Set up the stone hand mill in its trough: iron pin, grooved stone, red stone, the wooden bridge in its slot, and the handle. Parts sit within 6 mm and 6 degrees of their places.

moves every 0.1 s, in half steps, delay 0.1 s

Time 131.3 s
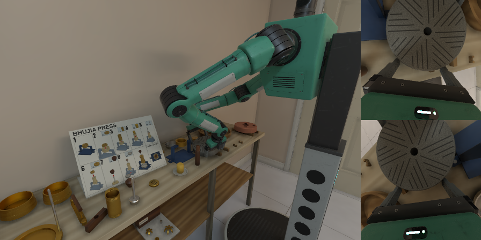C518 R535628532532594486412524460110e608550546 L554633496502589545588477542110e497536414

R511438472 L488428529
R509430473e500486518 L487420527
R509426473e499484521 L488416529
R511424477 L487414531
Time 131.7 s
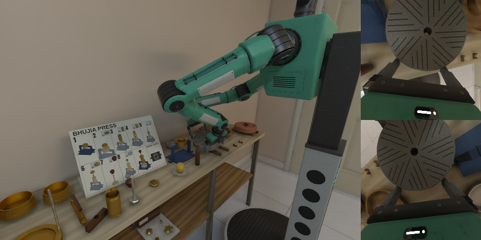C518 R536617532532594486412524460110e610548552 L554622496502589545588477542110e494530414

R512426478490500498500 L489414532e482458505
R516430487488502499500 L490416539510502506500e483458515
R521436498487506502500 L493424548509504509500e487466527
R531444513486510503500 L498432562510508511500e490472543
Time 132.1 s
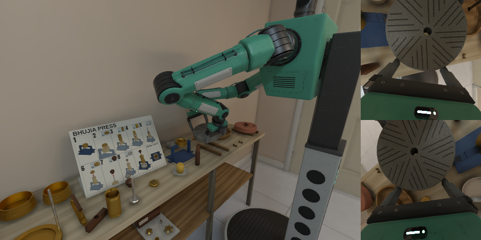C518 R536604533531594485411523460110e611545558 L554608497502590544588478542110e491522415

R538452526485512505500 L501438573508512512500
R543462541484516508500 L503446586505516513500
R548466550483518511500 L507450597504520516500
R551470557481520512500 L509452603506522517500
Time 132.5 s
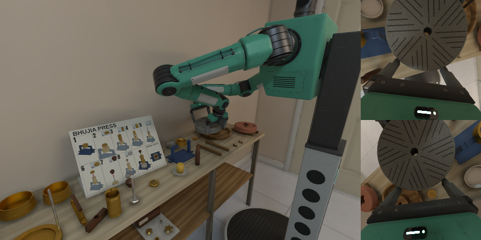C518 R541595544524595479407517468110e621544568 L556599506501592540593484534110e489517427

R554474558481522512500 L513452605506524517500
R551476557481522512500 L514456607505524515500
R551480557483520511500 L514460607506524512500
R549484556485522510500 L515466609507524510500
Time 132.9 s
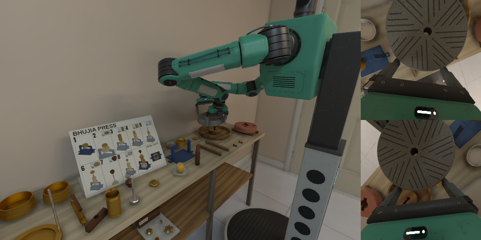C518 R551591561511595470402506483110e638546578 L559594522499594535598494519110e492510448

R549490556486522507500 L516472611509524509500
R549496556487520505500 L518480612512524505500
R548500554488520504500 L518486612513524503500
R547506553490522503500 L520490611514524502500
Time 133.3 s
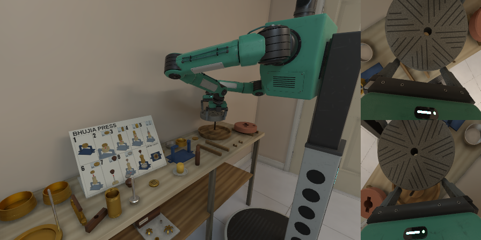C518 R561590580501594466400501500110e654546584 L562593539500595531600499502110e498504465

R544506552492520502500 L520492611513524500500
R541506546491520500500 L522492605513522500500
R535502538490516503500 L520490597515520499500
R526502525490514503500 L518486585515518499500
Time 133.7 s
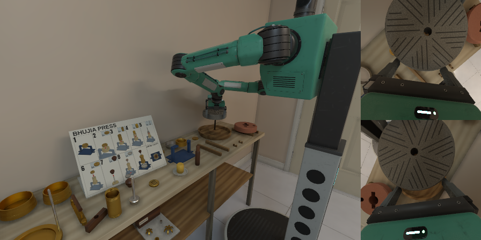C518 R571593597494594467401500517110e664544587 L566595557505595531599500485110e505504477

R517498512490510503500 L516484571513512498500
R507496496 L514482554513508498500
R499492485492500502500 L509482540
R493490477 L506480530514502497500
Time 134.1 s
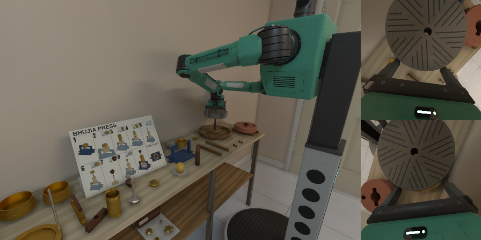C518 R578595606491594467404500526110e670544588 L568597568508595530597499475110e511505484

R491490473490498503500
L507478523
hold
hold
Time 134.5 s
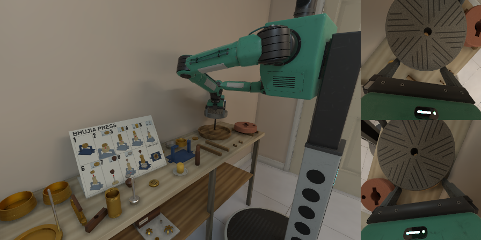C518 R578595607491594467404500528110e670544588 L568597569509595531597499474110e511505484

hold
R488492468 L505480522511500499500
R488498468489496505500 L505484522509500500500
R488508468485496505500 L505490522507500501500
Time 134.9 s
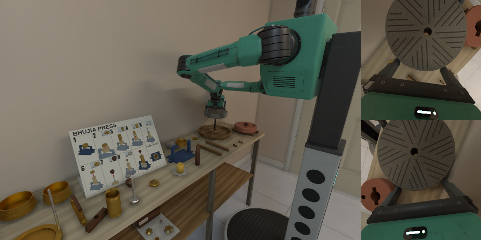C518 R578595608490594467404500528110e670544588 L568597569509595530596499474110e511505484

R488516468485496505500 L506498521507500501500
R488522468 L505508522
R487528466 L505516520
R489536465 L505526520
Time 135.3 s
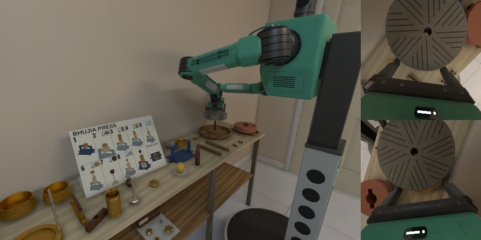C518 R578601608489593465404499528110e669545587 L568602569507596527596500473110e513507486

R489544465 L505534520
R490550467 L506540521
R488552468 L506542521
R490552467 L506542521
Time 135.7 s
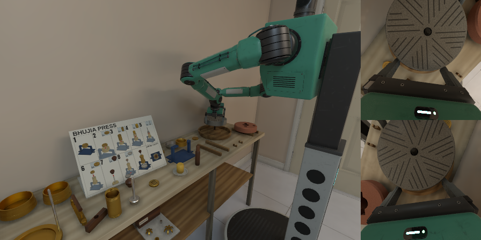C518 R578612608489593465404499528110e668549584 L568613569507596527596500473110e516514486

R489548465 L506538521e524534508
R489534465 L506526521
R489522465 L506516521
R490514467 L506508521
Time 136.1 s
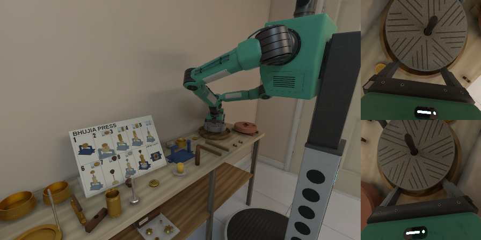C518 R578623607489593465404499528110e665552581 L568624569507596527596500473110e520521487

R488508468 L505502524
R488502468 L505498524
R488504468 L505500524
hold
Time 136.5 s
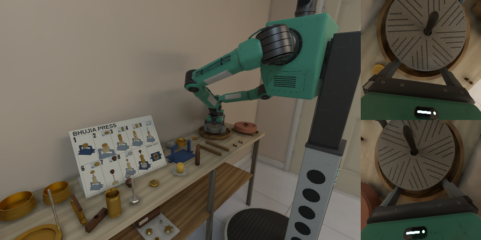C518 R578625607489593465404500529110e663552581 L568626569508596529596500473110e521524486

hold
R491504473 L505500518507498501500
R493504481495496503500 L505500513504498500500
R497502490498498501500 L503500505503500501500
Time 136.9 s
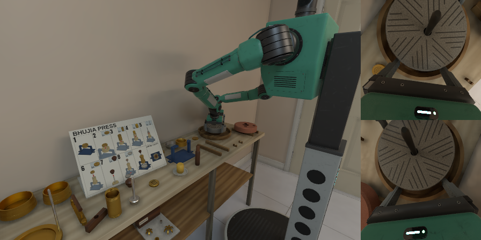C518 R578625607489592464404499528110e662552581 L568626569508596529596500473110e521524486

R503502501 L499500498502500499500
R504502507500500500500 L498500492
R503498510500500500500 L498500487500500500500
R503494505 L498498487
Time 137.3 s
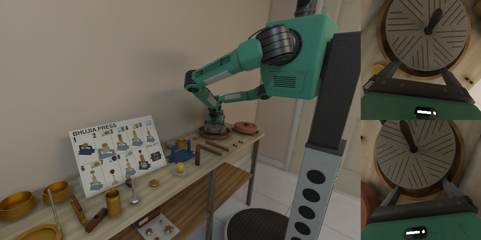C518 R578626609489593464404500529110e662552581 L568627568508596528596500473110e520524486

hold
hold
hold
hold
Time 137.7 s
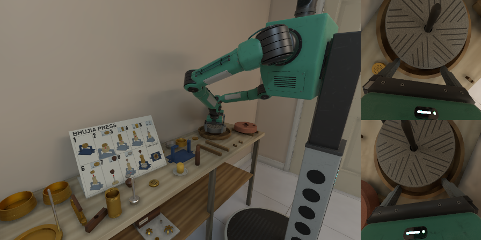C518 R578626609489593464404499528110e662552581 L568627567508596528596500473110e520524486

hold
R498496496
R496496493 L497496495
R497496495
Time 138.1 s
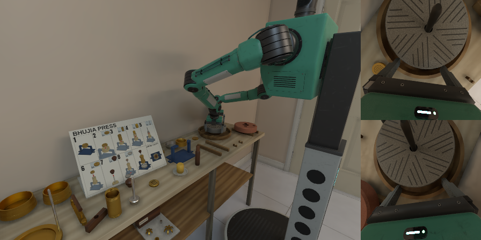C518 R578626609489592464404499528110e662552581 L567627567508596528596500473110e520524486

hold
hold
hold
hold
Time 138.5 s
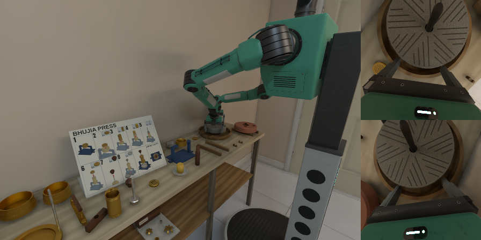C518 R578626609489593464404500528110e662552581 L567626567508596528596500473110e519523485

hold
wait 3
R501496497 L500490496
R501494497 L499480494
R501490497 L498460492
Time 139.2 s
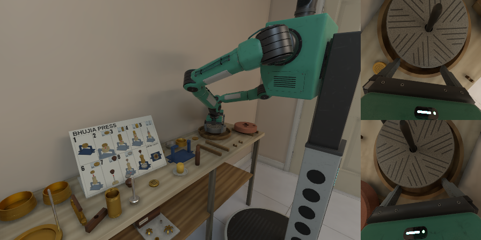C518 R578625609489593464404499528110e662552581 L567625567508596528596500473110e519523485

R499488498 L497446486500498500500
R499484498e497490508 L487436475499494498500
R500480500 L477434460498488496500
R501476502 L462442443498478496500e445456454
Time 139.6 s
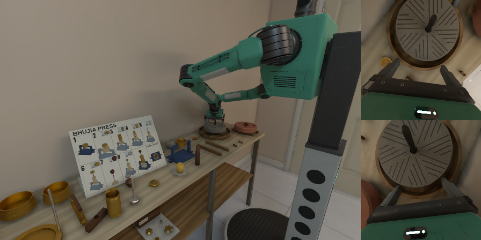C518 R578623609489593464404499528110e662551582 L565614563508596528597499476110e514517483

R502474499 L449458425497470495500
R502472499 L435476407494462492500
R504470500 L426486398493456490500
R506468499502500499500 L421494392493452490500
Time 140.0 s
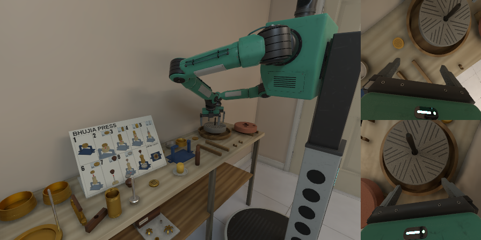C518 R578618610489593464404499528110e664549583 L554607547506596527600494499110e502510470

R511468499 L420496390493452490500
R515470499502500499500 L422494389493452490500
R522472500504502498500 L422494389493452490500
R525474496504502500500 L423494391493452490500e474486386
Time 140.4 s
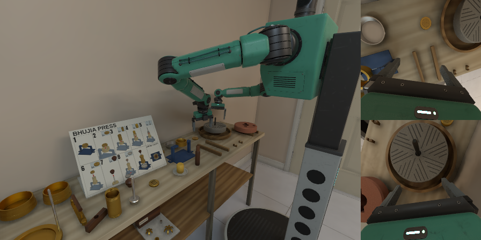C518 R581612610490593465404500528110e668548585 L537606525504597524593488534110e491509445

R529478496504502500500 L423494391491452491500e480482385
R533482494505500497500 L423494393492452493500e487480386
R538486494505500497500 L423496391494452492500e495480384
R542490490505502497500 L420494390493452490500
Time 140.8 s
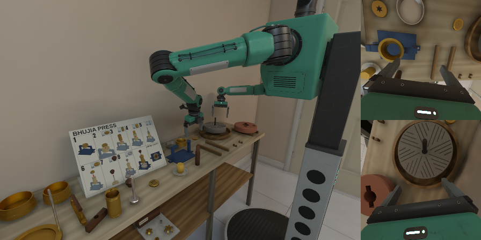C518 R587608610490595469404500529110e675547586 L521605502503598520575485565110e486506420

R546492490507502496500 L422494389493452490500
R549494491510502497500 L424494395494454492500
R554498491510502497500 L423494393494452492500
R555500490508502498500 L423494391492452493500
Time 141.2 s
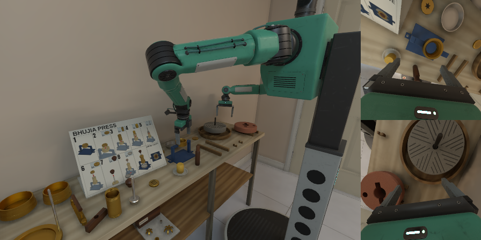C518 R596607608492596475405500531110e686545586 L504604480503599517547484587110e488501394

R555500490507502496500 L423496391493452495500e528474414
R555498490509502495500 L421498392494452496500
R555498490510502497500 L421500392494452496500
R555500488510502497500 L423500393494452496500
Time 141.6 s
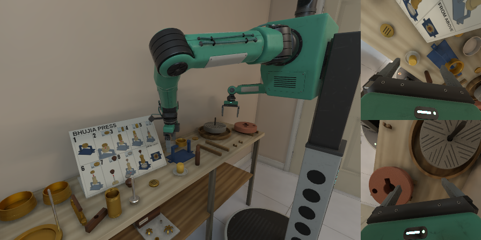C518 R608607606494598481405500532110e697543586 L488603457502599513513486598110e495496375

R555500490509502495500 L423500393495450498500
R555500490509502495500 L422500394495450498500
R555500490508502498500 L422500394495452498500
R553500489508502498500 L422500394495452498500
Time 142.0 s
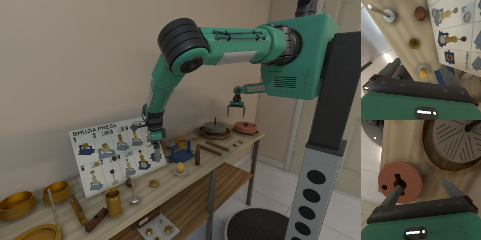C518 R619608604496599488406500534110e708539584 L471604435501599510477490597110e502493362

R551502490507502496500 L423500391495450498500
R547506492507502496500 L421498392495452498500
R543508492507500496500 L423500393495452498500
R540510491507500496500 L422500394495450498500
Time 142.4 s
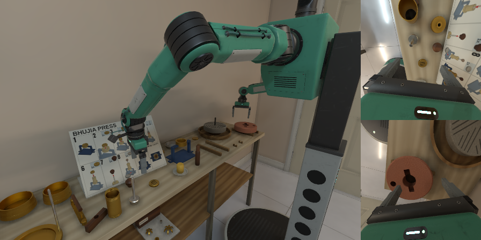C518 R629609602498600494406500535110e718534583 L454604412500600507445494583110e507492356

R535510494506502499500 L424500395495452498500
R530512494504502500500 L423500393495452498500
R525510496504500498500 L428502397495454498500e480506523
R522512495504500498500 L436514409496458500500
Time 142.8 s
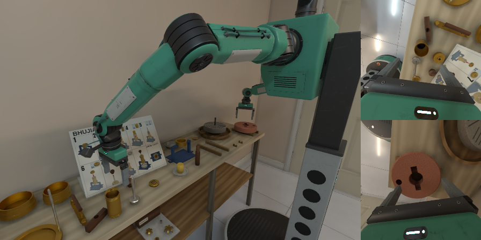C518 R636611601499600498407500536110e723531581 L438605389500600503419498559110e507493356

R519510497 L445526427496466500500
R514510497502500499500 L465546448496478500500
R511510499 L477556467498486501500
R506512499 L490558485498492501500
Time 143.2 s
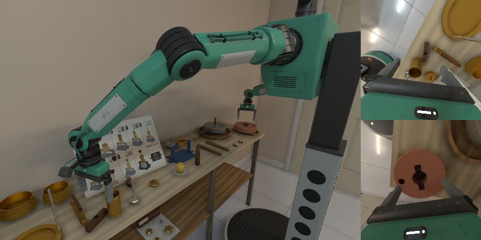C518 R639613600500600500407500536110e725530580 L428612375500600501408500540110e501497365

R504510498 L500552496
R502506499 L503536501
L503522501
R503500501 L503508501
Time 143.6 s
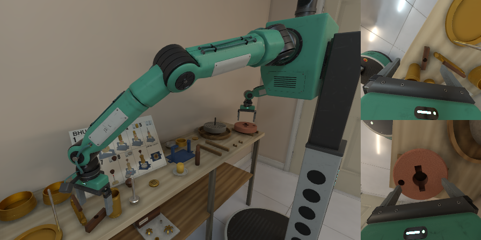C518 R639615600500600500407500536110e725531580 L427622374500600500407500537110e498506372

L503502501
L502498499
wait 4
R504502500 L505496502
R505502502
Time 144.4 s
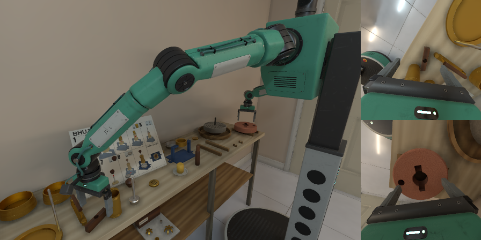C518 R639615601500600500407500536110e725531580 L427623374500600500407500537110e498507373

hold
hold
hold
R502498499500500500460
R502498499500500500460
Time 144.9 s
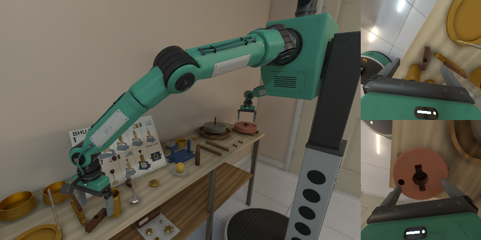C518 R639616601500600500407500536110e725531580 L427623374500600500407500538110e498507373

R502500499500500500460
R502500499500500500460
R502500499500500500460
R502498499501500502468
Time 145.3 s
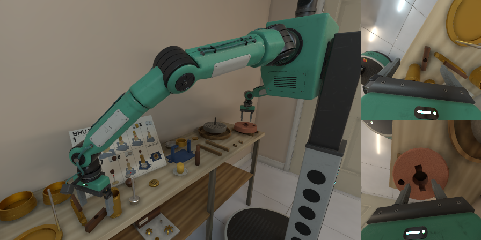C518 R639616601500600500407500536046e725531580 L427623374500600500407500537110e498507373

hold
hold
R503500501
hold
R502502499
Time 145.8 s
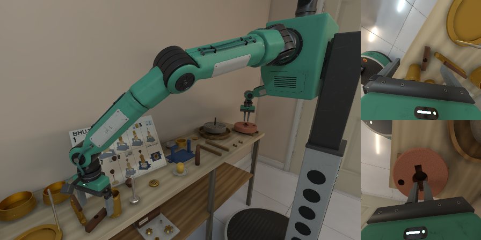C518 R639616601500600500407500536014e725531580 L427623374500600500407500537110e498507373

R502504499
R504512498500502500500
R504520498
R504530498
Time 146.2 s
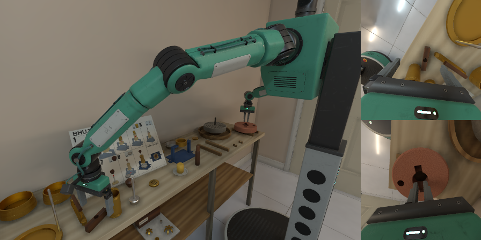C518 R639617601500600500407500536014e725531580 L427623374500600500407500537110e498507373

R502540499
R502544499
R502542499
R504534498
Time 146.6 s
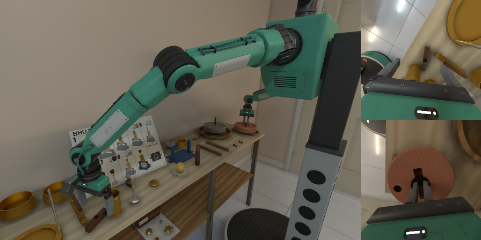C518 R639626601500600500407500536014e723535579 L427623374500600500407500537110e498507373

R502524499
R502512499
hold
hold
